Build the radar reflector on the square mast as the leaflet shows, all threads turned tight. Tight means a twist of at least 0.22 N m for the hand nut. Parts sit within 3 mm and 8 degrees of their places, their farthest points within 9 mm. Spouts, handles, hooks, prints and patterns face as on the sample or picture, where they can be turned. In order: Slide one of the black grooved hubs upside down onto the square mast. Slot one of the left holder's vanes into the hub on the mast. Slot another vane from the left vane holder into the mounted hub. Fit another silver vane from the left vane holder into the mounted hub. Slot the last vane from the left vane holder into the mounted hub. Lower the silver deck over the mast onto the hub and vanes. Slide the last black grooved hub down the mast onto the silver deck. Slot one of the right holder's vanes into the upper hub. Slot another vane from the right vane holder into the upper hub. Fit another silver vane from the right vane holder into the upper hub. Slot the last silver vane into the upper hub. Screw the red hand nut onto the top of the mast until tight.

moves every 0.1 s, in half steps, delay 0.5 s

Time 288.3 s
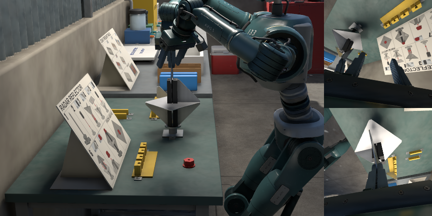C517 R508596697502594535400499509001e537535746 L505582639469584544418499443060e568566563

R500514500
R500516500
R500500500
hold
hold
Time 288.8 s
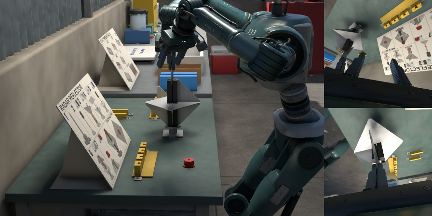C517 R509598698502594535400499509001e536536747 L505582639469584544418499443060e568566563

hold
hold
hold
R499498499
R497496497497500500500
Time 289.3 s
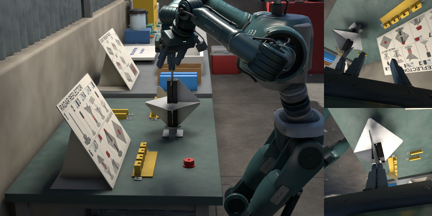C517 R509598698502593535400499509001e536536747 L505582639469584544418499443060e568566563

R499498496
R500504497
R499510499
R500514500
R500512500
R500510500
hold
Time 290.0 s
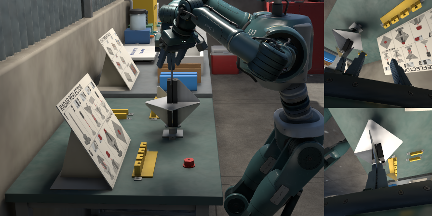C517 R508598697502594534400499509001e536536747 L505582639469584544418499443060e568566563

hold
hold
R500512500
R500524500
R501542499
